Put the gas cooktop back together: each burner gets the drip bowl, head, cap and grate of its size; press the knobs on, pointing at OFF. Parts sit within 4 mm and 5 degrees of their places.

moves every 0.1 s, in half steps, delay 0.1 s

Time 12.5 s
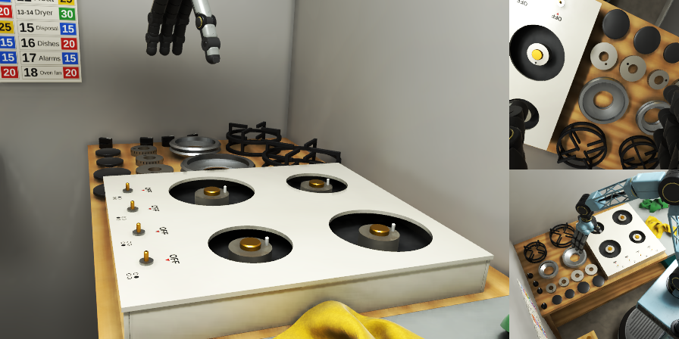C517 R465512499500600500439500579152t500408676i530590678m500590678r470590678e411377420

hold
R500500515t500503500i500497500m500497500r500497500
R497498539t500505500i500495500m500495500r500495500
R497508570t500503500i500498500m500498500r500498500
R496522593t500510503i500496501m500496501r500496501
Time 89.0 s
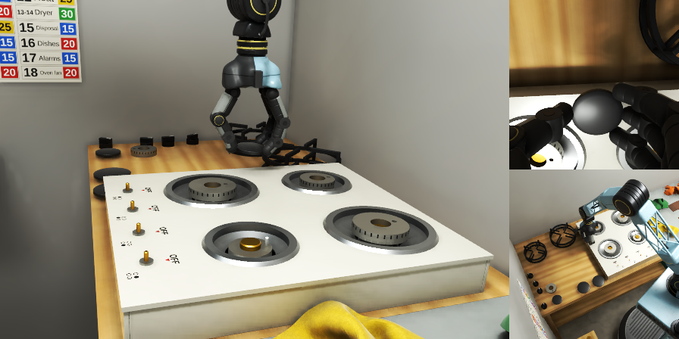C517 R503558491501600500597499522057t500464675i530530677m500543678r470531677e432405454

R603504444
R601504446
R587508452
R565508462
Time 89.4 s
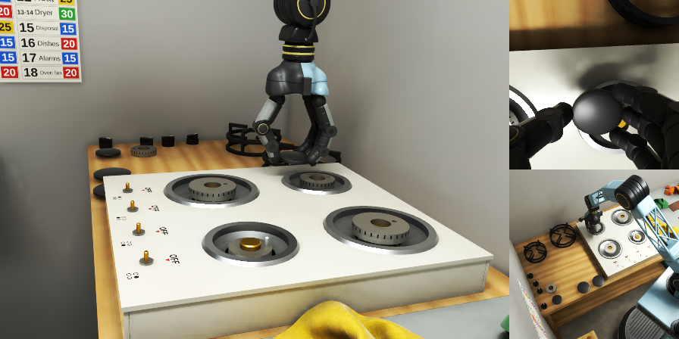C517 R524559480501600500598499522057t500464675i530530677m500543678r470531677e445411449

R535504479
R512500493
hold
hold
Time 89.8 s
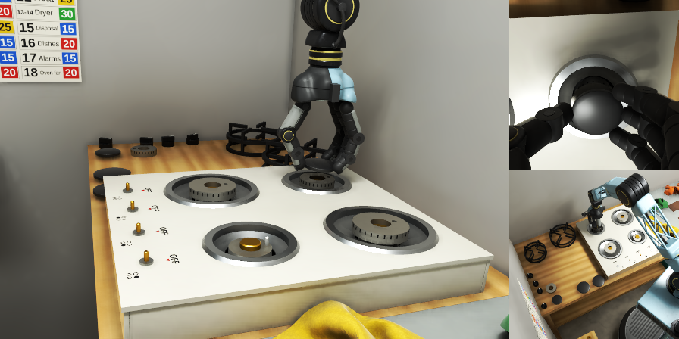C517 R531560476501600500598499522057t500464675i530530677m500543678r470531677e448413448

R497508495499500496500
R496518491498500491500
R496522493498500493500
R499518498t500514497i500498500m500482497r500495499
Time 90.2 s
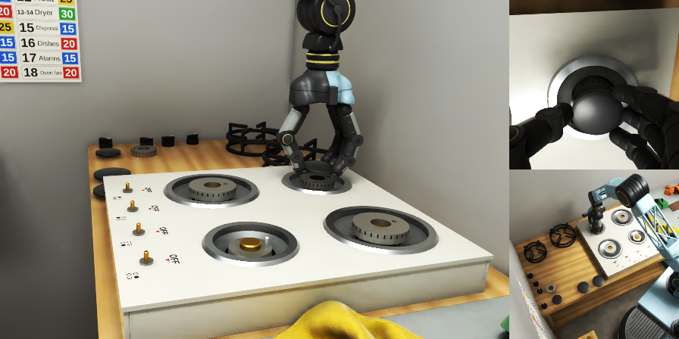C517 R530563475505600500597495522057t500464675i530530677m500543678r470531677e447413449

R501512498t500505499i500499500m500494499r500498500
Rt500499500i500501500m500501500r500501500
R502496499
R504490499i500501500m500501500r500501500
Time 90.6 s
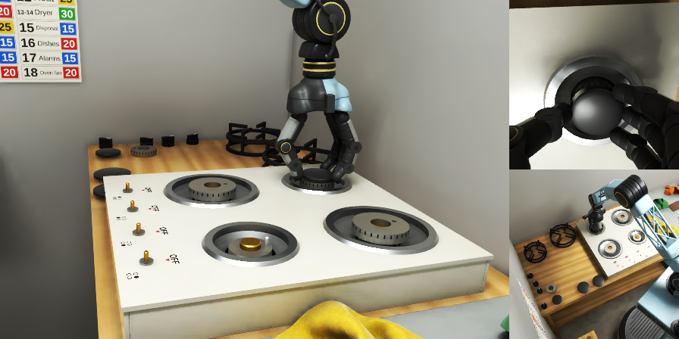C517 R530565475505600499597495522059t500462676i530530677m500545678r470532677e448414450

R504486499t500499500i500502500r500502500
R504484501t500497500i500504500m500503500r500504500e490494505
R502480501t500493500i500510500m500506500r500509500e488492505
R499478502t500491500i500513501m500508500r500512500e490488499
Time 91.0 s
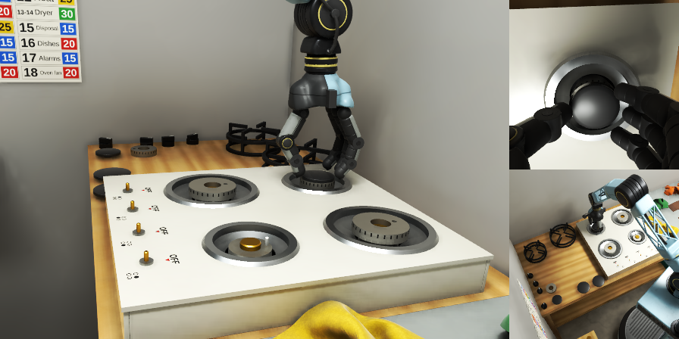C517 R531562475505600499597495522062t500461675i530533677m500546678r470535677e446413450

R498484499m500505499
Ri500506501m500501500r500506501
R500500500m500499500
Rm500498500
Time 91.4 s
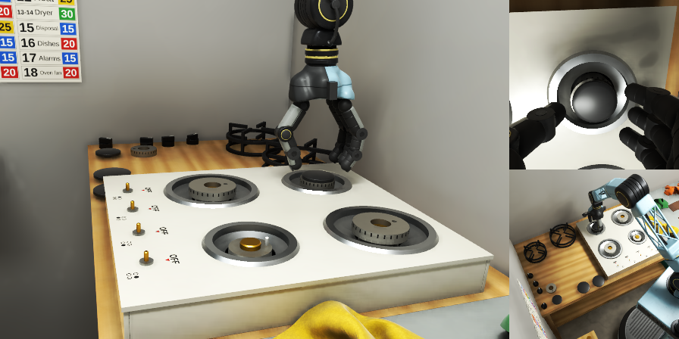C517 R531559475505600499597495522075t500453675i530545678m500552678r470546678e445412450

R498498501t500497500i500503500m500499500r500502500
R477492508500498500500t500494501i500506500m500503500r500505500
R453486518500494500500t500491500i500509500m500507500r500508500
R423486530500488500500t500490500i500509500m500508500r500509500
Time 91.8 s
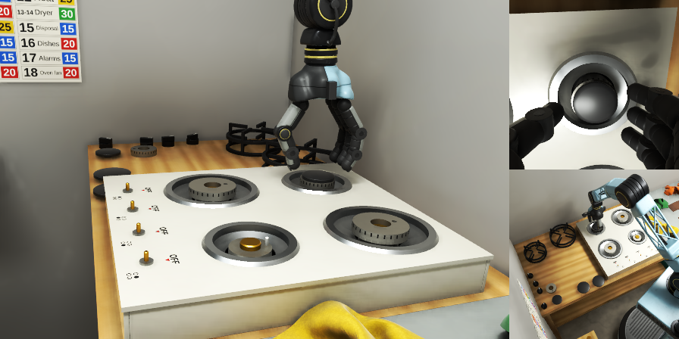C517 R528559476505600500597495523080t500449676i530549678m500552678r470549678e442409450

R403492534499484502500m500505500
R393500540499482502500m500501500
R393502540499480502500i500502500
R393504538499478502500
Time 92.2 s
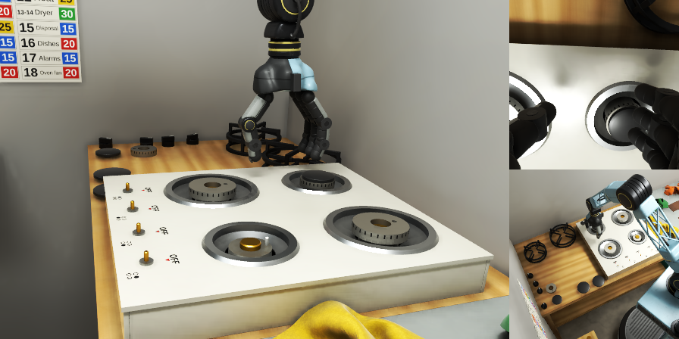C517 R509557483505600500594495534093t500441676i530556678m500558678r470556678e432402451

R393506538499476504500
R393508540499476504500
R395510541499474502500
R393510538499474502500
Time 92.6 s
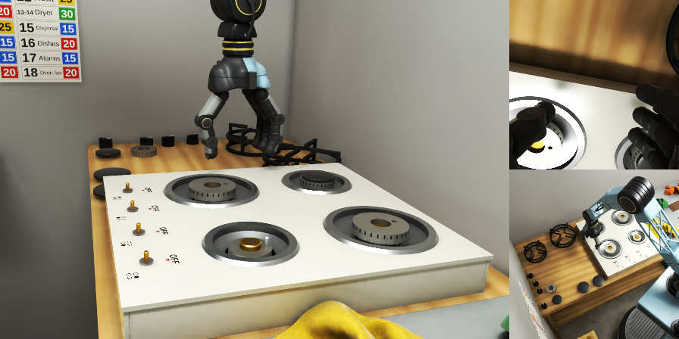C517 R487559491504600500587497549094t500441676i530557678m500558678r470557678e422398453

R393512538499474502500
R395512539499476504500
R395514539499476504500
R395516539499476502500
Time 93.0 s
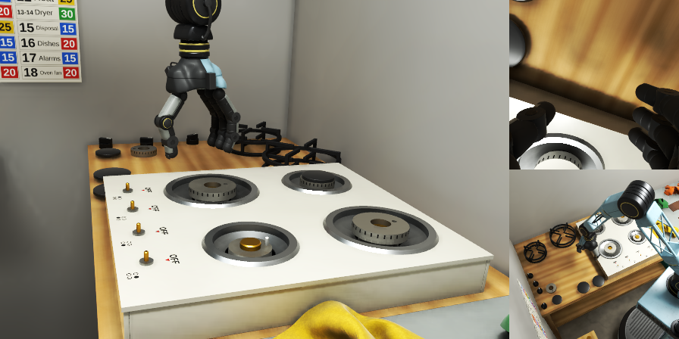C517 R465561499502600500577498564094t500441676i530557678m500558678r470557678e414395456

R393518538499478502500
R395520539501480502500
R397522539501482502500
R398524537499484502500
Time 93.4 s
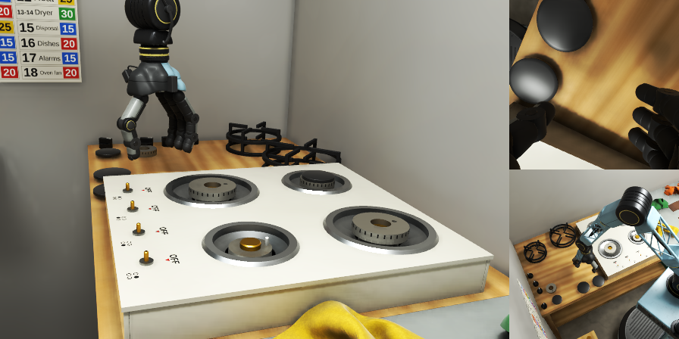C517 R443565507501600501566498575094t500441676i530557678m500558678r470557678e405396460

R400528536499488502500e450514538
R415532530e457518535
R437528524
R468516511
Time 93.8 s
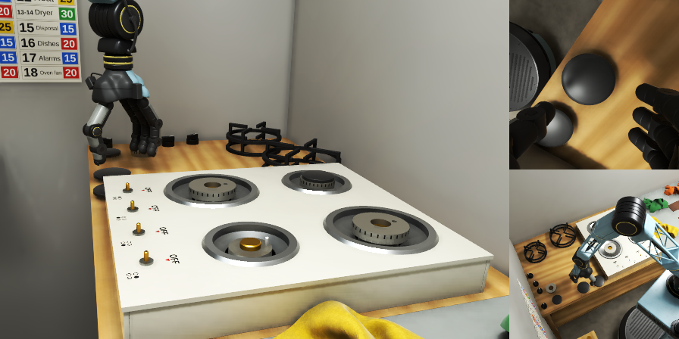C517 R425571514501600500560499580094t500441676i530557678m500558678r470557678e396399467

hold
R500500500
hold
hold
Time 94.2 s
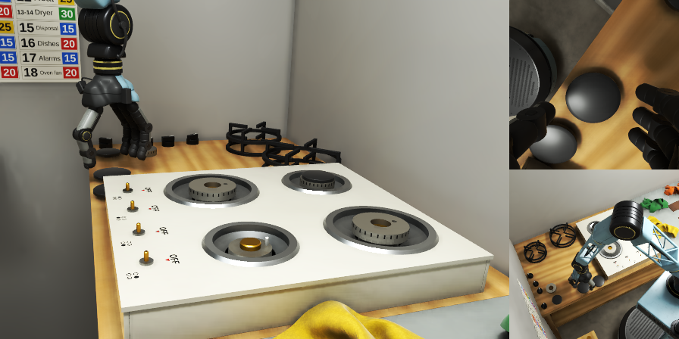C517 R422572515501600501561499580094t500441676i530557678m500558678r470557678e395399468

hold
R498522499500490500500
R496544499500482500500
R498550499500486500500
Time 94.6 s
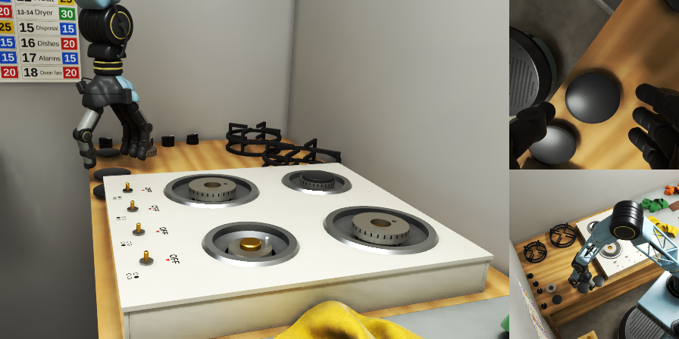C517 R421575515500600501557499582094t500441676i530557678m500558678r470557678e397402470

R500538500
R498520499
hold
hold
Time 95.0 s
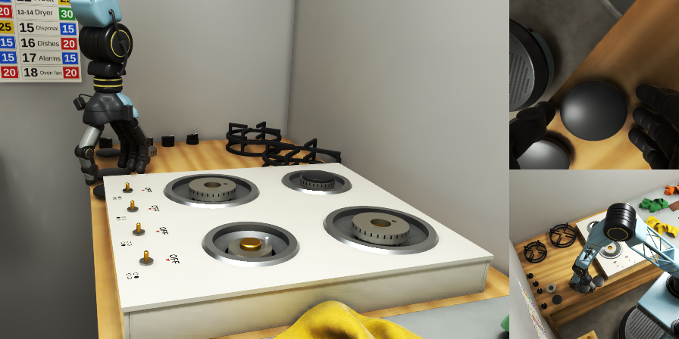C517 R421581515501600501554499584093t500441676i530557678m500557678r470557678e399405473

hold
Rt500503500i500497500m500497500r500497500
Rt500505500i500498500m500498500r500498500
Rt500514500i500493500m500493500r500493500
Rt500522499i500489500m500489500r500488500
Rt500524497i500487499m500487499r500487499
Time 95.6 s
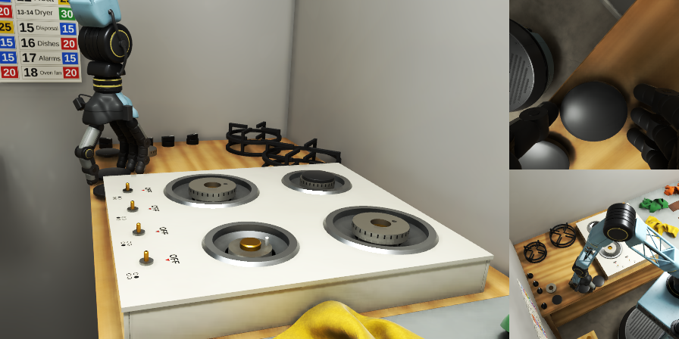C517 R421581515501600501554499584078t500450676i530550678m500552678r470551678e399405473

Rt500522496i500487499m500486499r500486499
Rt500521496i500488499m500481498r500488499
Rt500521496m500478498r500489499
hold
Rt500522496
hold
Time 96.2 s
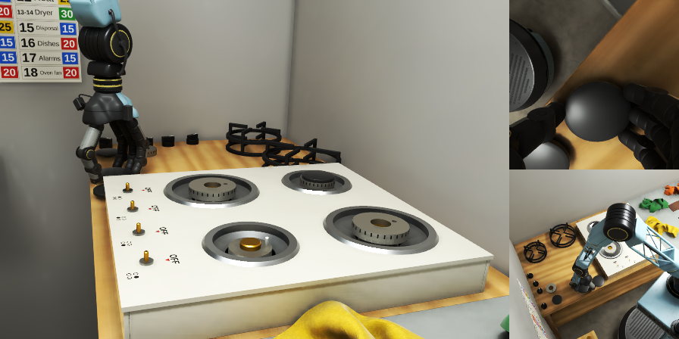C517 R421581515500600501554499584075t500454675i530542678m500552678r470543678e399405473

hold
R502486499
R506468495
R521446483
R543432467
R568436451
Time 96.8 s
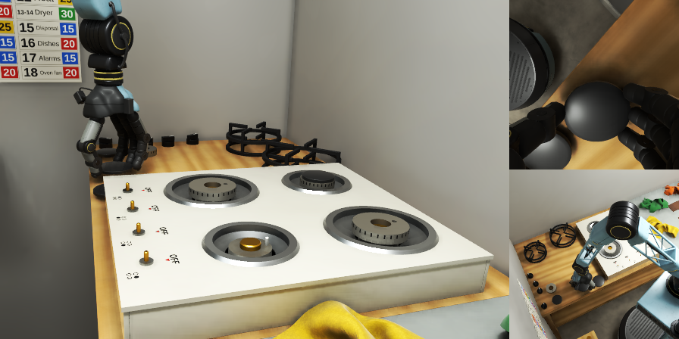C517 R424574513501600501554499584075t500454675i530542678m500552678r470543678e400399466

R584448441
R590462432500500500500
R592468433
R593474431
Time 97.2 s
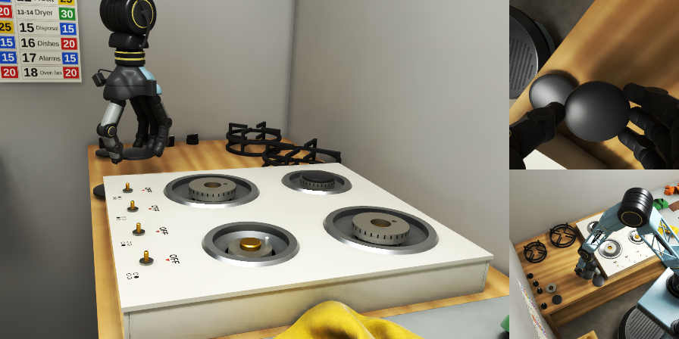C517 R441564501501600501554499584075t500454675i530542678m500552678r470543678e409392453

R593480431
R593484429
R593484429
R595486430
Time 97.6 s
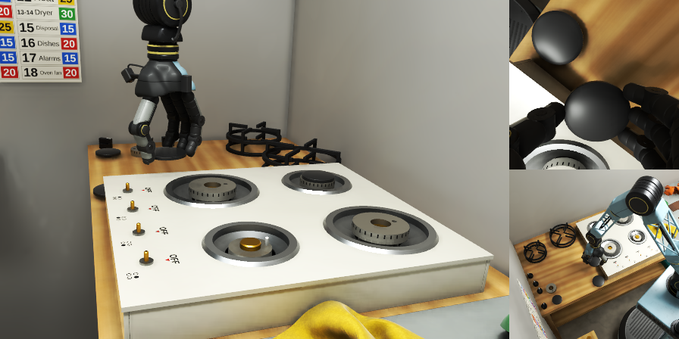C517 R460561486500600501554499584075t500454675i530542678m500552678r470543678e419391443

R595488430
R595490430
R595492430
R595492431
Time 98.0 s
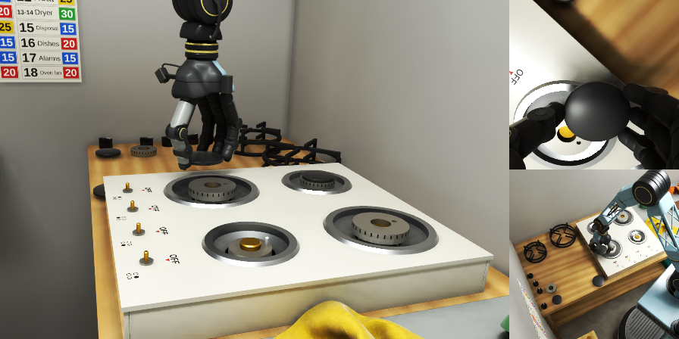C517 R479559472500600501554499584075t500454675i530542678m500552678r470543678e430391434

R595494431
R595494430
R593496429
R595496430
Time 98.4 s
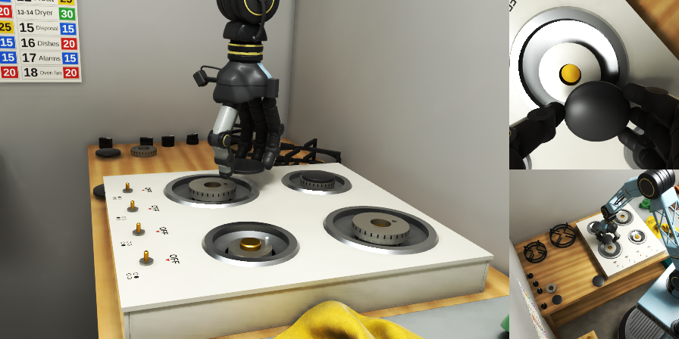C517 R499558458500600501554499584075t500454675i530542678m500552678r470543678e440394426

R593498429e546520470
R595498430e546522470
R593500431e547526468
R595502430
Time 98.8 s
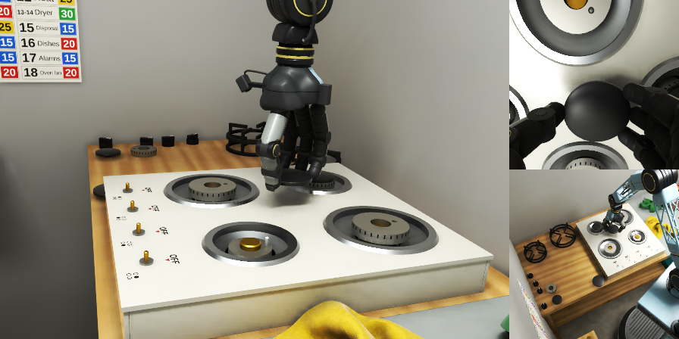C517 R518558444500600501553499584075t500454675i530542678m500552678r470542678e450399419

R595502430
R595502430
R590504432
R577506441
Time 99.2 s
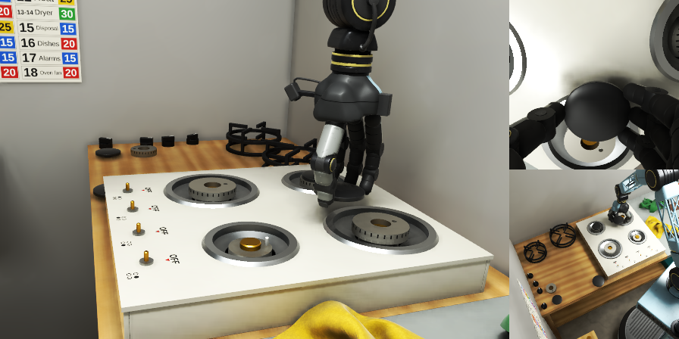C517 R538559429500600501554499584075t500454675i530542678m500552678r470542678e461406411

R561506455
R534504474
hold
hold
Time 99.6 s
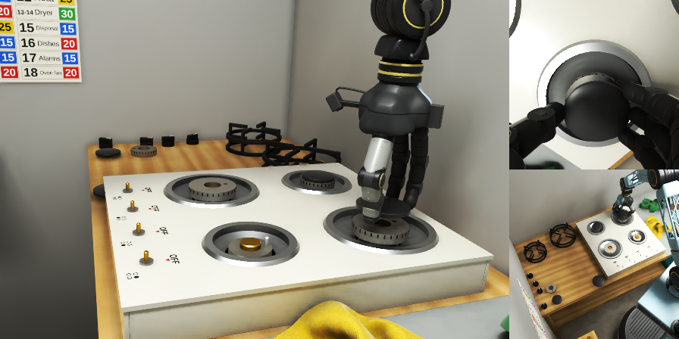C517 R549560421500600501554499584075t500454675i530542678m500552678r470542678e465411408

hold
hold
R498508499502500499500
R496516499
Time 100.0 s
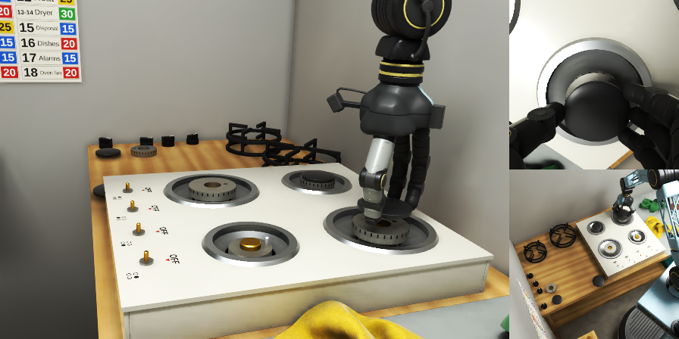C517 R549560422500600501554499584075t500454675i530542678m500552678r470542678e465410408

R497520497502500499500
R498516499t500517497i500494499m500484499r500493499
R498510499t500506500i500498500m500495500r500498500
R500504500t500499500i500501500m500501500r500501500
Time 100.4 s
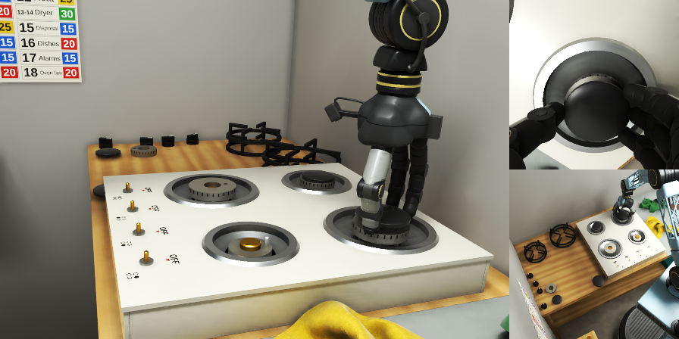C517 R548564421501600503554497584075t500454675i530542678m500552678r470543678e467412407

R501500502
R503496503i500501500m500501500r500501500
R501490504t500499500i500502500
R501484502t500497500i500504500m500503500r500503500
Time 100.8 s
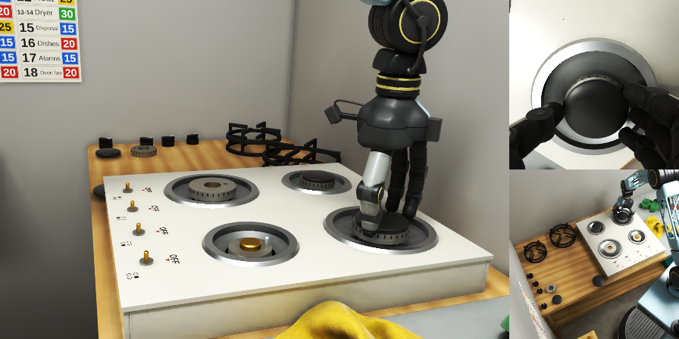C517 R548564422501600503554497584078t500452676i530543678m500553678r470544678e467412407

R499476502t500492500i500509500m500507500r500509500
R500472500t500491500i500511500m500508500r500511500
R500480500m500505500r500508500
Rm500501500
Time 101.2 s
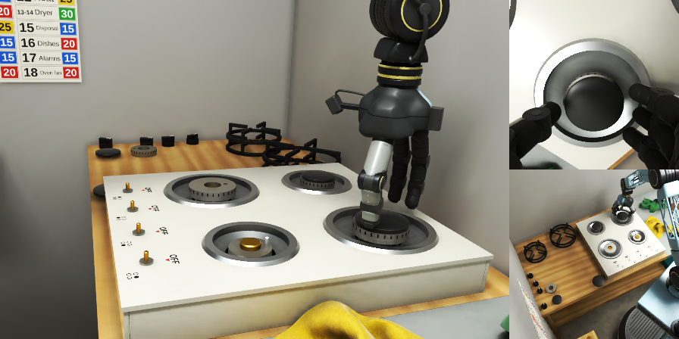C517 R548559422501600503554497584091t500445676i530552678m500560678r470553678e465409407

Rm500499500
Rm500498500
R498496501t500497500i500502500m500499500r500503500
R486478506
